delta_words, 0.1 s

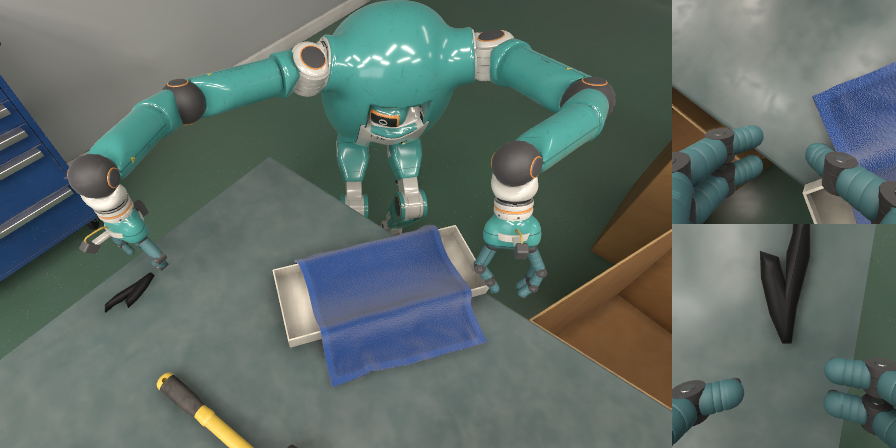R -396 711 451, -1 100 -2, -83 1 56, 49, tips 0 -33 130, 12 32 131, -12 32 131. L 310 664 357, 13 89 -45, -97 21 14, 29, tips 0 24 145, 12 -22 146, -12 -22 146. Camera 773, -1 80 60, 100 1 0

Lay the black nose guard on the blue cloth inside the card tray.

R left 20 down 8 near 23 tipnear 2 cw 8 tipleft 3 open 1t500500500i500500500m500500500 L right 0t500500500i500500500m500500500
